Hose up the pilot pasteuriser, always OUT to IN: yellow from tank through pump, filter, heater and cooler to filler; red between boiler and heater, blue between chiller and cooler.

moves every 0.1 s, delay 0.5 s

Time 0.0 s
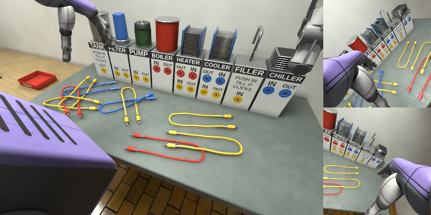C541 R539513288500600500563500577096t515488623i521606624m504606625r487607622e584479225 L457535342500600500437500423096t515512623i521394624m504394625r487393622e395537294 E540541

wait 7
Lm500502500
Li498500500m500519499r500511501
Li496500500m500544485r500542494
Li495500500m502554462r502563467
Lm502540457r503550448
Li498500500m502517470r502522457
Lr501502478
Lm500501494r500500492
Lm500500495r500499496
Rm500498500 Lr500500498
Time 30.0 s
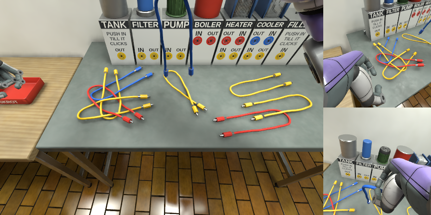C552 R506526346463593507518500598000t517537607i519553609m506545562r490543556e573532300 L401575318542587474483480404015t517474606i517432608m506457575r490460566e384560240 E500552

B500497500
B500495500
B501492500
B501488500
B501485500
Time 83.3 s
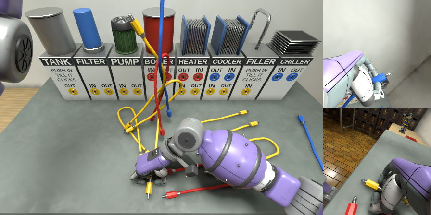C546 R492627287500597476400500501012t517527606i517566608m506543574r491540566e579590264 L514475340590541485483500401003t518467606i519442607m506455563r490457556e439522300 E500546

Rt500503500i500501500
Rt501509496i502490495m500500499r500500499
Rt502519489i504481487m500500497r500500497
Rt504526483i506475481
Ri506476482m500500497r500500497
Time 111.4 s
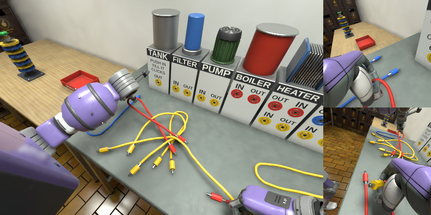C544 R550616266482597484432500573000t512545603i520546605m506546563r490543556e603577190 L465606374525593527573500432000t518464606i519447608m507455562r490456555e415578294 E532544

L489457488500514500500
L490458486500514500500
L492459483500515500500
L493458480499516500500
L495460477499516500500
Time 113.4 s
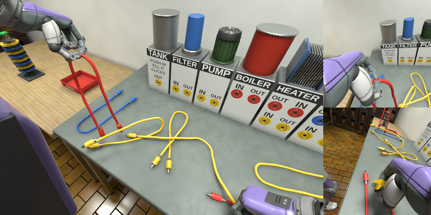C544 R550616266482597484432500573000t512549602i521539601m506546562r490543556e603577189 L451544336537593497491501400000t518464606i519447608m507455562r490456555e394559284 E532544

hold
hold
hold
hold
hold
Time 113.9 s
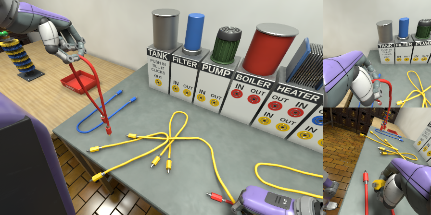C544 R550616266482597484432500573000t512549602i521539601m506546562r490543556e603577189 L452544334537593495489500401000t518464606i519447608m507455562r490456555e394558284 E532544

hold
hold
hold
hold
hold
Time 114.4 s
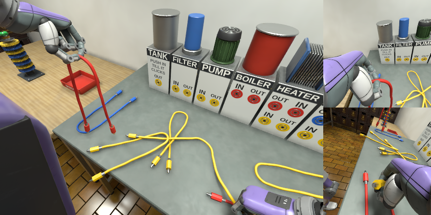C544 R550616266482597484432500573000t512549602i521539601m506546562r490543556e603577189 L452544334537593495489500401000t518464606i519447608m507455562r490456555e394558284 E532544

hold
hold
hold
hold
hold
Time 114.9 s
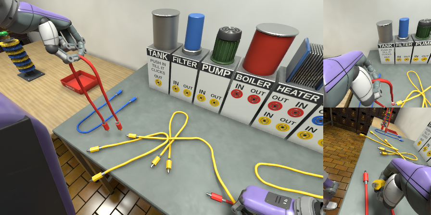C544 R550616266482597484432500573000t512549602i521539601m506546562r490543556e603577189 L452544334537593495489500401000t518464606i519447608m507455562r490456555e394558284 E532544

hold
hold
hold
hold
hold
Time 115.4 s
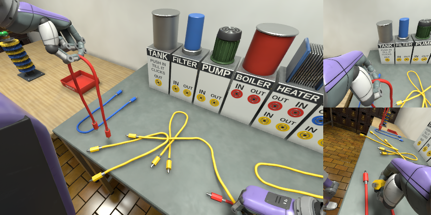C544 R550616266482597484432500573000t512549602i521539601m506546562r490543556e603577189 L452544334537593495489500401000t518464606i519447608m507455562r490456555e394558284 E532544

hold
hold
hold
hold
hold
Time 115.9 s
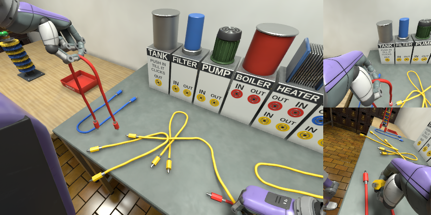C544 R550616266482597484432500573000t512549602i521539601m506546562r490543556e603577189 L452544334537593495489500401000t518464606i519447608m507455562r490456555e394558284 E532544

hold
hold
hold
hold
hold
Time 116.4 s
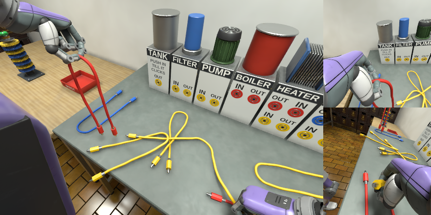C544 R550616266482597484432500573000t512549602i521539601m506546562r490543556e603577189 L452544334537593495489500401000t518464606i519447608m507455562r490456555e394558284 E532544

hold
hold
hold
hold
hold
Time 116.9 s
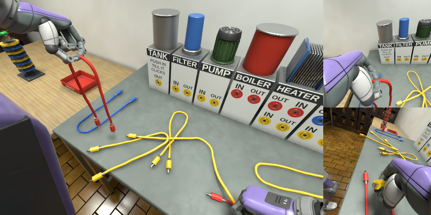C544 R550616266482597484432500573000t512549602i521539601m506546562r490543556e603577189 L452544334537593495489500401000t518464606i519447608m507455562r490456555e394558284 E532544

hold
hold
L496500503500501500500
L492501507500502500500
L488501511500503500500
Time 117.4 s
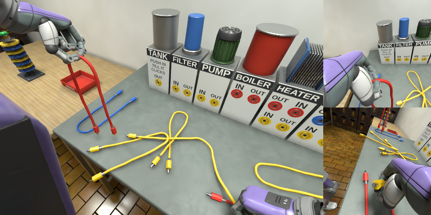C544 R550616266482597484432500573000t512549602i521539601m506546562r490543556e603577189 L452544334537593495489500401000t518464606i519447608m507455562r490456555e394558284 E532544

L485502513500504500500
L483503515501504500500
L483505517501504500500
L485511517500504500500
L489518517500503500500
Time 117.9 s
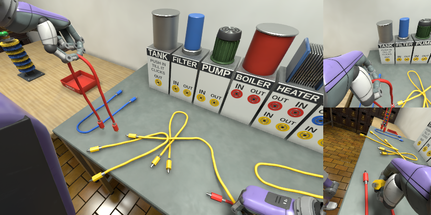C544 R550616266482597484432500573000t512549602i521539601m506546562r490543556e603577189 L450544336537593495487500401000t518464606i519447608m507455562r490456555e394559283 E532544

L496524519
L503528521
L508529527
L511530533
L512530536
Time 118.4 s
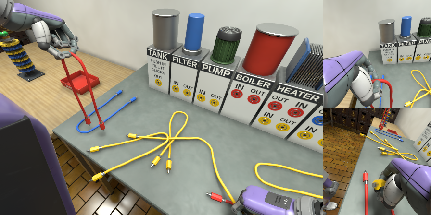C544 R550616266482597484432500573000t512549602i521539601m506546562r490543556e603577189 L441548345537592492479500402000t518464606i519447608m507455562r490456555e395561283 E532544

L512528536
L512528536
L513529536
L513530535e504480517
L511530534e507482519
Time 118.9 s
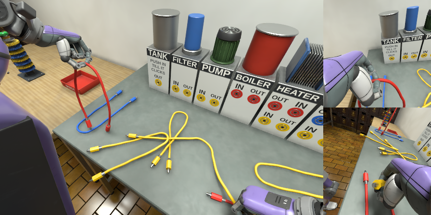C544 R550616266482597484432500573000t512549602i521539601m506546562r490543556e603577189 L444563359537593491478499402000t518464606i519447608m507455562r490456555e396561285 E532544

L509532534e515496521
L510533534e525516523
L511532533
L512533532
L511534531
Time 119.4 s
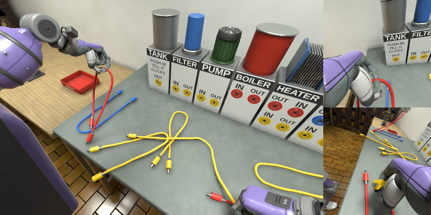C544 R551616266482597484432500573000t512549602i521539601m506546562r490543556e603577189 L450579378536593491478499402000t518464606i519447608m507455562r490456555e398552294 E532544

L511537530
L510538527
L509539525
L507536519
L505531513
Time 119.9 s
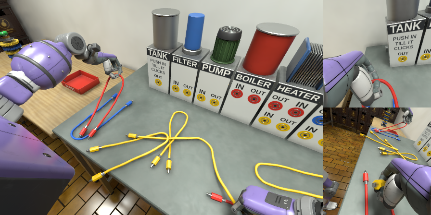C544 R550616266482597484432500573000t512549602i521539601m506546562r490543556e603577189 L455597396537593491478500402000t518464606i519447608m507455562r490456555e415561306 E532544

L503524508
L501518505e531479516
L501511502e527476515
L504506499e515484508
L500502500500500501500e504496502
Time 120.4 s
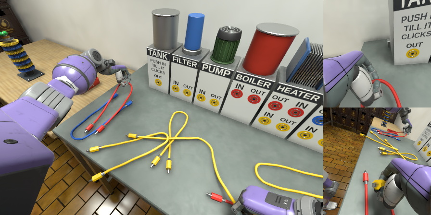C544 R550616266482597484432500573000t512549602i521539601m506546562r490543556e603577189 L459617408537592491478500402000t518464606i519447608m507455562r490456555e436563316 E532544

Le501500501
hold
hold
hold
hold
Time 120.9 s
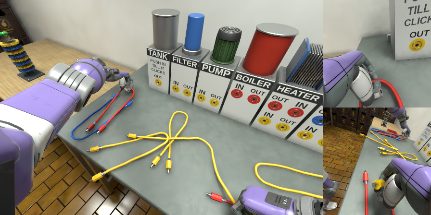C544 R550616266482597484432500573000t512549602i521539601m506546562r490543556e603577189 L460624409537593492478500402000t518464606i519447608m507455562r490456555e446556322 E532544

R505500497499501500500 Li506525479e497504498
R512501494499502501500 Lt502481488i504517486m500501503r500501502e494507496
R519501490499504502500 Lt500496498i500500496m500502507r500503506
R524501487498505502500 Lt499509500i498487499m500501507r500502506
R529502485498506502500 L501499500t499512501i498485500r500502507
R532502484498506502500 L500499501t500513502i498486500m500500502r500501505
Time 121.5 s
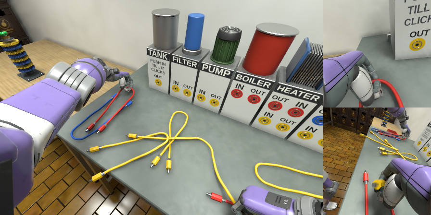C544 R550616266482597484432500573000t512549602i521539601m506546562r490543556e603576189 L460624409537593492478500402000t518464606i519447608m507455562r490456555e446556322 E532544

R532502483498506502500 L500496501t500505501i499495501m500500505e496504498
R532502482498507502500 L500492501r500500502e488512493
R531502481499507502500 L499483499i500502500e478516488
R531501481499507501500 L499475496t500499500
R528501483499507500500 L501473488
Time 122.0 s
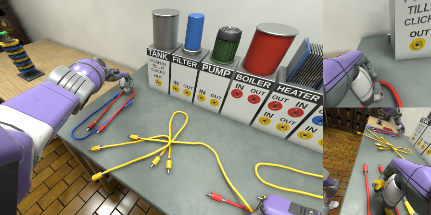C544 R563616260478596483439500579000t512549602i521539601m506546562r490543556e607567178 L460624409537593492478500402013t517473606i517433607m507456570r490460564e445557321 E532544

R524502484499506500500 L502477479
R522502484500506500500 L503477472500501499500
R525502482500507500500 L504475466498504499500
R529502480500508500500 L504474461496508499500
R529503479500507500500 L502473460495511499500
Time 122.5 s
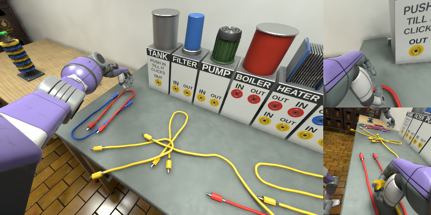C544 R579617250472595484449500586000t512549602i521539601m506546562r490543556e609553167 L460615409536593492478500402016t517475607i517431608m507456574r490460566e433564315 E532544

R529505478499508500500 L501473460494513499500
R528507479499508500500 L501474461494514499500
R528508480500507500500 L501473461493515499500
R523511482500506499500 L501473461493516500500
R517513486500505499500 L501474462493515500500
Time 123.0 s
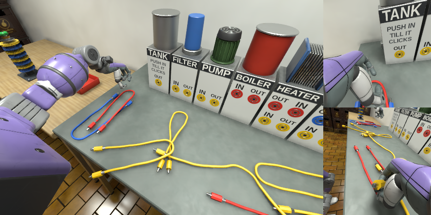C544 R593618241470595487461500592000t512549602i521539601m506546562r490543556e610536162 L461603391536592486471497404016t517475607i517432608m507456575r490460566e413564303 E532544

R509514492 L500476465493514500500
R504512497 L500480471494512500500
R501507499499500500500 L500484478496509500500
L500488484497507500500
L500494492
